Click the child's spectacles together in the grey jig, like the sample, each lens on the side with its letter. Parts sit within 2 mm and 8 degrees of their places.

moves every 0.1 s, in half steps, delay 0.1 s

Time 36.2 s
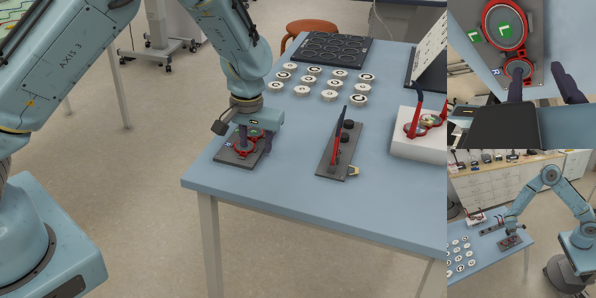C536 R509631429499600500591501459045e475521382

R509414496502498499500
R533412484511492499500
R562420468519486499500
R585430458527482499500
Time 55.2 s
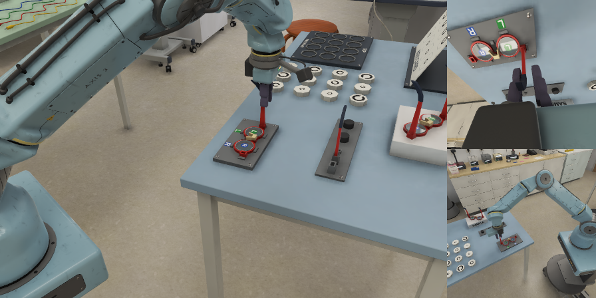C536 R521615446500600500541500591016e484531381

R532462473500540500500
R545460460498566500500
R560460445499586498500
R567464439499598498500
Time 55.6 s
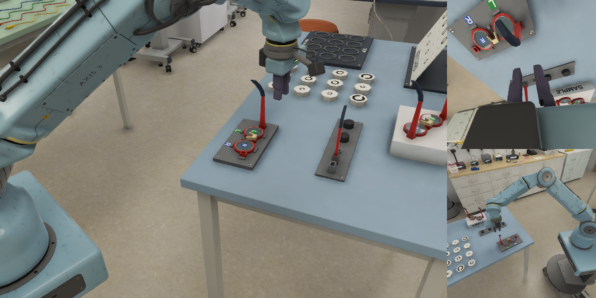C536 R529607440500600500566500575019e482528379

R568466435496602499500e504504491
R568474437496600501500e512514495
R568478437496598501500e515518498
R554488452498580500500
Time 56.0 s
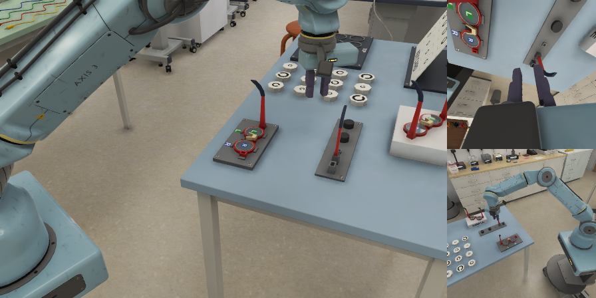C536 R544600426500600498600500508019e483529377

R540500465498560500500
R524510477498538500500
R511514490500518500500
R503510497500506500500
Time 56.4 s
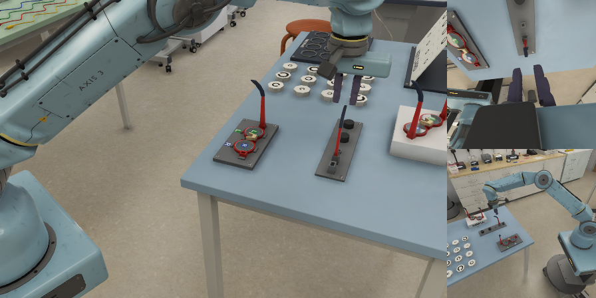C536 R553599417499600497592500461019e486532377

R502506499
hold
hold
hold
